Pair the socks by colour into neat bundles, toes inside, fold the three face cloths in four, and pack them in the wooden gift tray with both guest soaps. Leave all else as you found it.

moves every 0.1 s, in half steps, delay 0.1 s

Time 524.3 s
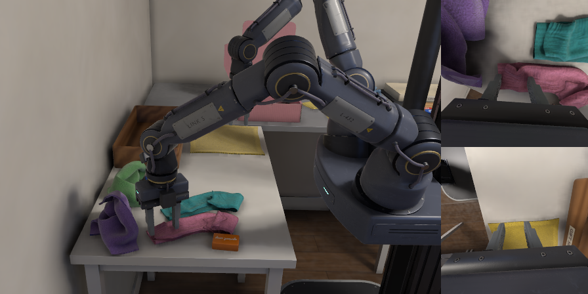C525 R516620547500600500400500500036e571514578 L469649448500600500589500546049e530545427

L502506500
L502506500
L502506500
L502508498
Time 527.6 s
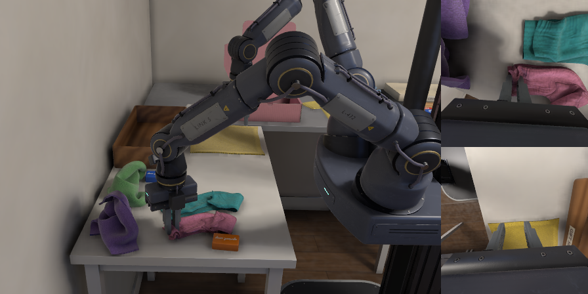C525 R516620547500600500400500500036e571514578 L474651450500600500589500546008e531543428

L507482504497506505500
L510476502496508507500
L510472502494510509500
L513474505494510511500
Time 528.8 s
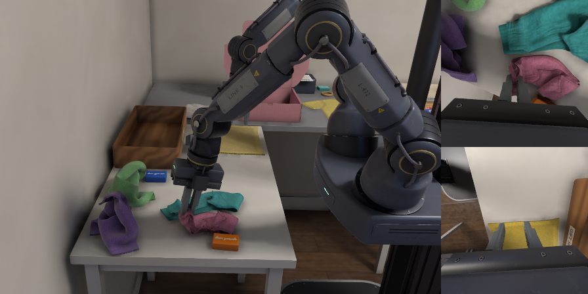C525 R516620547500600500400500500036e571514578 L483641454476597493594525523008e543527433

L527496507497518514500
L527496506497518514500
L527498506498520512500
L529500506498520508500
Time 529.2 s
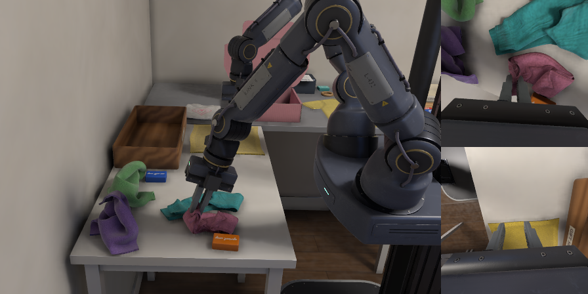C525 R516620547500600500400500500036e571514578 L488641455466594494593534511008e548522437

L528502504501520504500
L529508500502522502500
L529512500502522502500
L524512501502518500500
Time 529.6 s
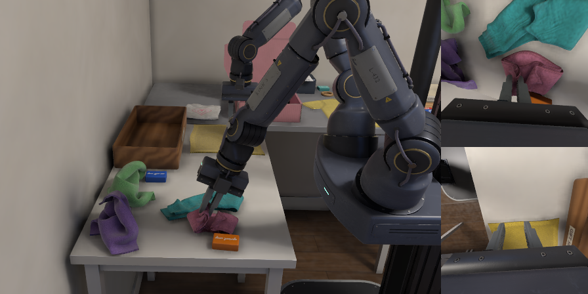C525 R516620547500600500400500500036e571514578 L494642456463593500593537496008e551519439

L522512502502514498500
L515508499502510498500
L510506500500508498500
L504502501500504500500
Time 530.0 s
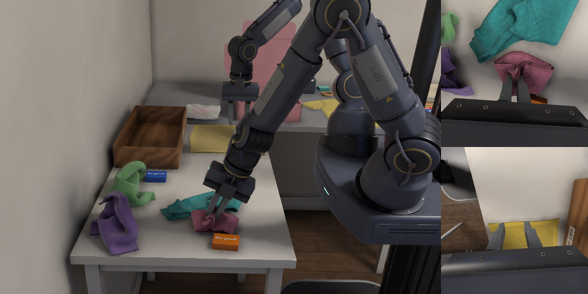C525 R516620547500600500400500500036e571514578 L497644456463593505592537488008e551519439

hold
hold
hold
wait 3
L506496499500500498500
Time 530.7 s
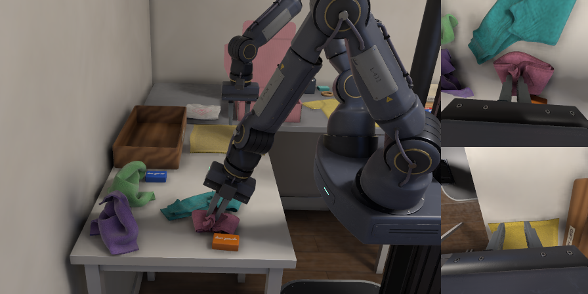C525 R516620547500600500400500500036e571514578 L497644457463593505592537487008e551520439

L509494498501500496500
L513494495500500492500
L517494495498500487500
L517496495497500485500
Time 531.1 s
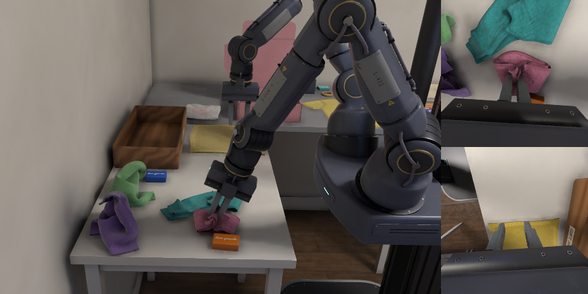C525 R516620547500600500400500500036e571514578 L499643456468594505594533487008e551520433

L517498497497500483500
L514500501499500485500
L508500500498500489508
L506500501
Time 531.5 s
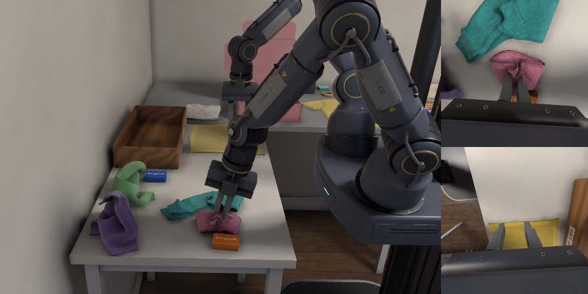C525 R516620547500600500400500500036e571514578 L502643456478597503597522487008e551522426

hold
hold
hold
L500498498500500498500
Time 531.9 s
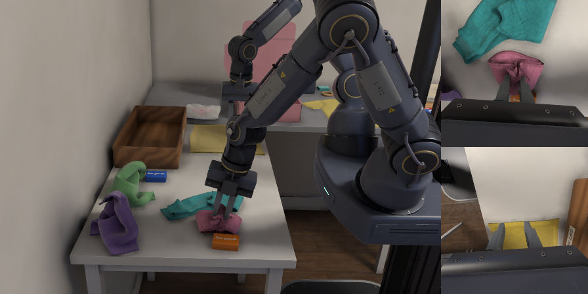C525 R516620547500600500400500500036e571514578 L502643456479598503597521487016e551522425

L502498498500500498511
L506500499501500496500
L508500500499500494511
L511498498498500489500
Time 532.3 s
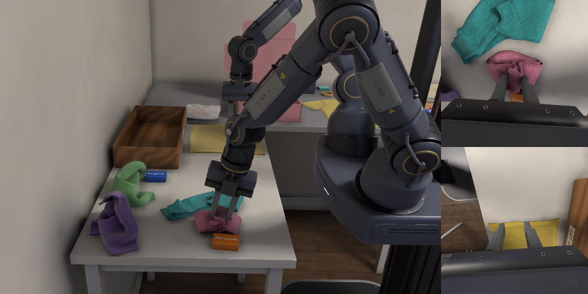C525 R516620547500600500400500500036e571514578 L503643456482598503597519487034e550523424

L517498497498500487508
L523498496497500483500
L527498495498500479503
L529498496496500479500
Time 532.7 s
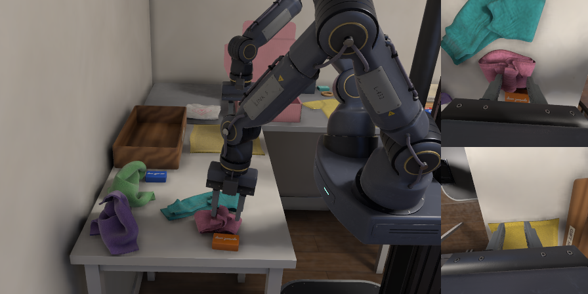C525 R516620547500600500400500500036e571514578 L506643455492600501599508486049e550524422

L531500496498500481500
L529498496499500485500
L529498496498500489500
L525500497499500494500
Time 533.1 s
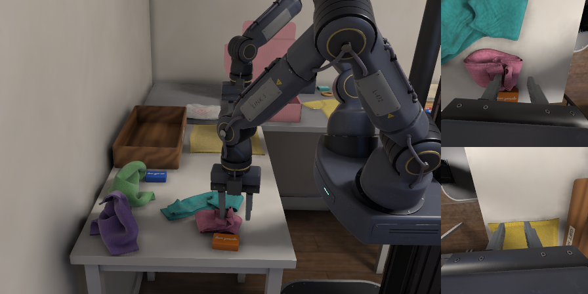C525 R516620547500600500400500500036e571514578 L512643454504600500599496486049e549525421

L521502498
L515502497500500498500
L511500498
L506498499
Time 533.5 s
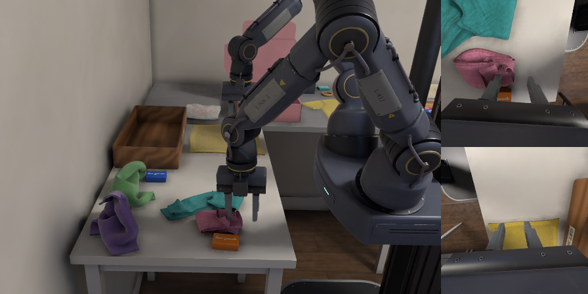C525 R516620547500600500400500500036e571514578 L516643454507600500599493486049e550525420

hold
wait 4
L500496500
L500492500500500502500
L500482500499498504500
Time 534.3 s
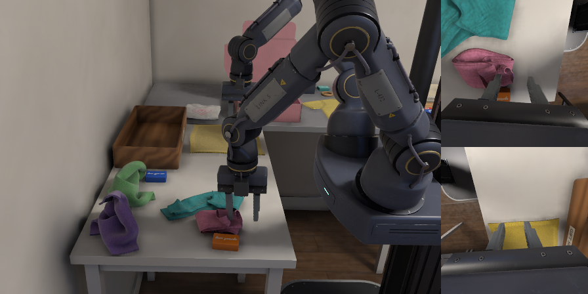C525 R516620547500600500400500500036e571514578 L516643454507600499599493486049e550525420

L500476500499498504491
L492472500501496506500
L484474501501496506485
L475482501501496506500
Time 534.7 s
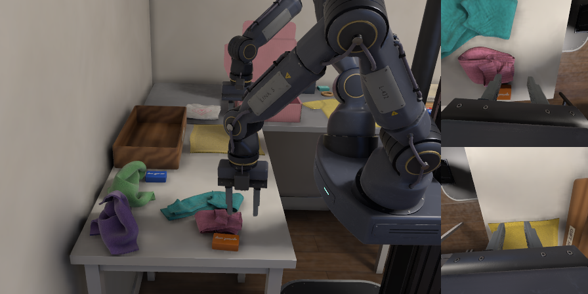C525 R516620547500600500400500500036e571514578 L515639454504600499599496488049e553522420

L469490502499496504484
L465494501500496502500
L465496503500496502492
L467498503502494502500
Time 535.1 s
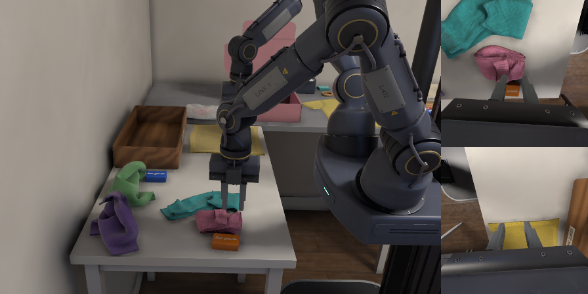C525 R516620547500600500400500500036e571514578 L509636454501600499600499491028e553522421

L467502503500492502494
L469506502500490500500
L475506501500490500500
L484506501
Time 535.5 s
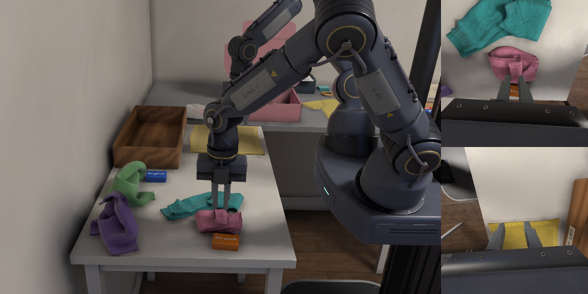C525 R516620547500600500400500500036e571514578 L501637455500600500600500496014e549525422

L490504500500496502500
hold
L500498500500498500497
L502498500500500500497
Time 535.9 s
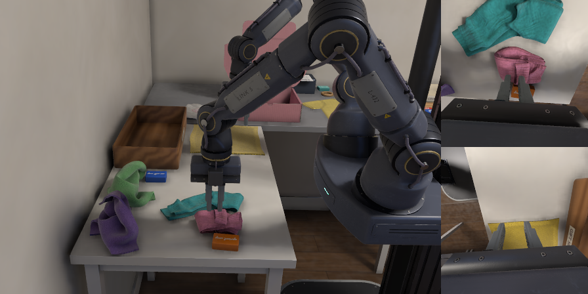C525 R516620547500600500400500500036e571514578 L499638455500600499600500500014e547526423

hold
hold
hold
hold
L502504500
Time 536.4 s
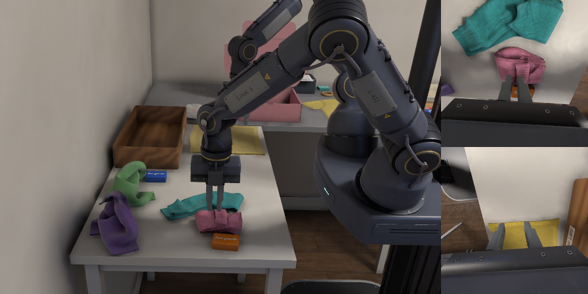C525 R516620547500600500400500500036e571514578 L499638455500600499600500500011e547526423

L502510500
L502516500
L502520500
L502522500502500500500
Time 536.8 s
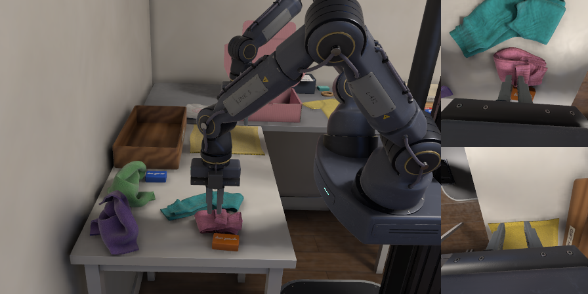C525 R516620547500600500400500500036e571514578 L499640455500600499600500500011e546527423

L502524498
L502520498
L502512500
L502506500
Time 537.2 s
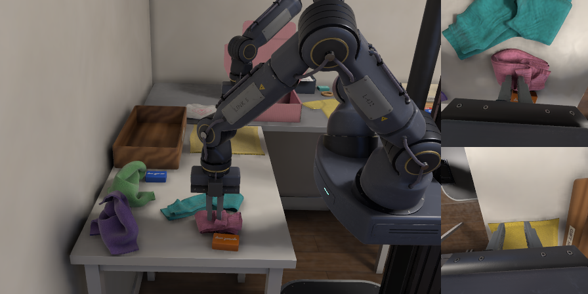C525 R516620547500600500400500500036e571514578 L499645455500600500600500500011e543530423

hold
hold
hold
L502498500500500500509
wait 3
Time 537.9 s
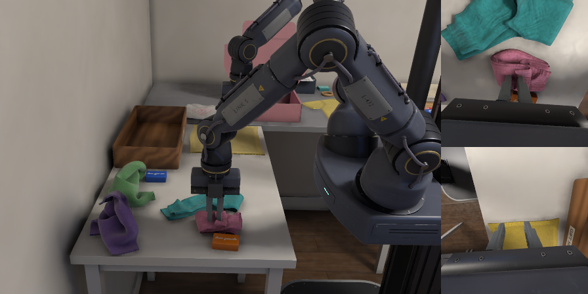C525 R516620547500600500400500500036e571514578 L499645455500600500600500500011e543530423

hold
hold
L504498499500500500508
L506498499
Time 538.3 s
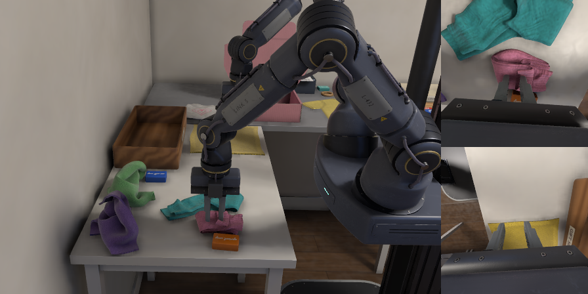C525 R516620547500600500400500500036e571514578 L499645455500600500600500500026e543530423

L510500500500498500508
L512500500
L512498500500500500508
L510498500
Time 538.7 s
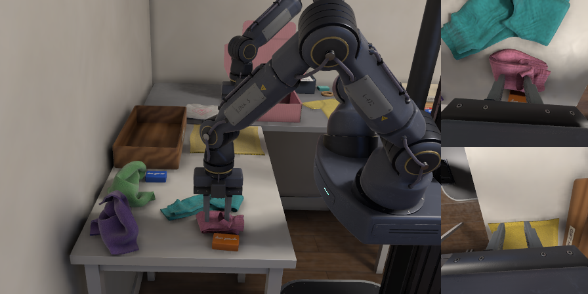C525 R516620547500600500400500500036e571514578 L501645455500600500600500501042e544529423

L510498500500500500508
L510498500
L510498500500500502508
L513500498
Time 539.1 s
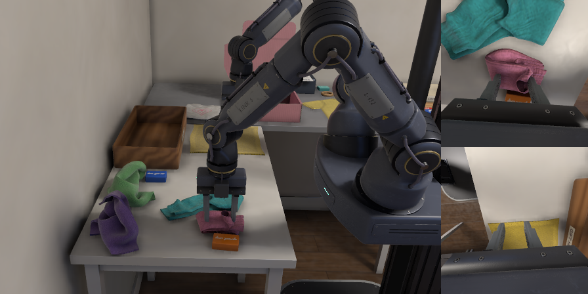C525 R516620547500600500400500500036e571514578 L502645455500600500600500501058e544529423

L513500498500500500508
L511498498
L510498500
L512500500
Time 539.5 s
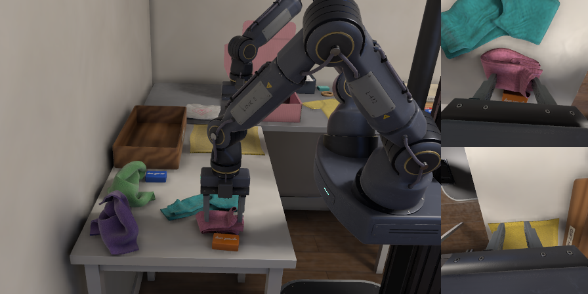C525 R516620547500600500400500500036e571514578 L504645455500600500600500501068e545528423

L510500500
hold
hold
hold
L500492500
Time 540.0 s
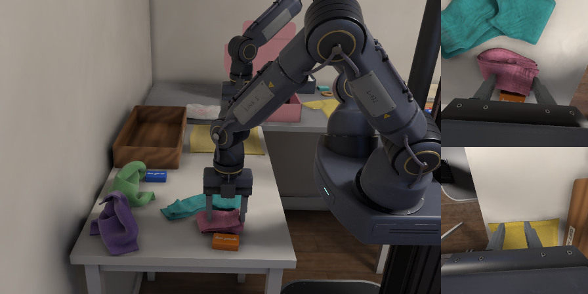C525 R516620547500600500400500500036e571514578 L506645455500600500600500501068e546527423

L500482500500500500497
L498466500500496500500
L492456500500492500494
L473460511500484500500
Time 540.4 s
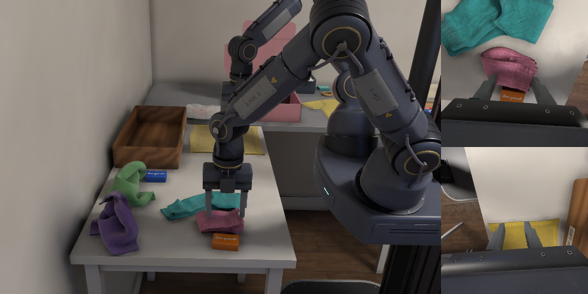C525 R516620547500600500400500500036e571514578 L505641455500600500600500503068e548526423

L454472523500476500490
L445484532500472500500
L440490533500470500497
L443496531500472500500
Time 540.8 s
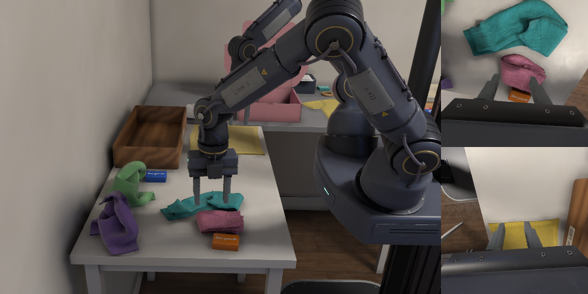C525 R516620547500600500400500500036e571514578 L495636460500600500598500519055e546526426

L443498531500472500497
L442506533500472502500
L445516532500474502500
L451524529500478502500
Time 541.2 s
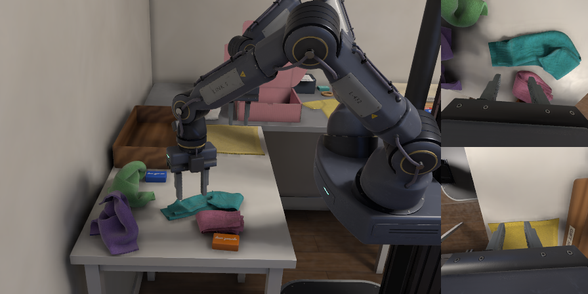C525 R516620547500600500400500500036e571514578 L483636467500600500592500539052e539531433

L461524523502482500500
L473518515502488500500
L482512507500492500500
L493504503
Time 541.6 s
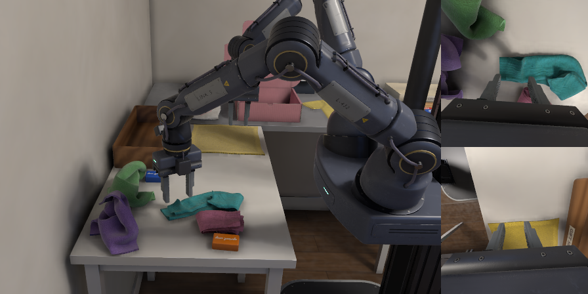C525 R516620547500600500400500500036e571514578 L475641471501600500587499549052e533539438

hold
hold
L502504498
L502512498
L502524500500500502500
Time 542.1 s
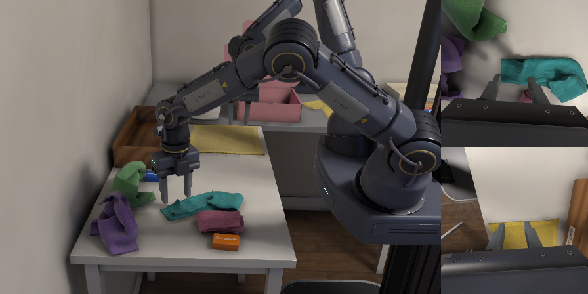C525 R516620548500600500400500500036e571514578 L474642471500600500587500550052e532540439

L502532500
L504528501
L502518498
L502508500
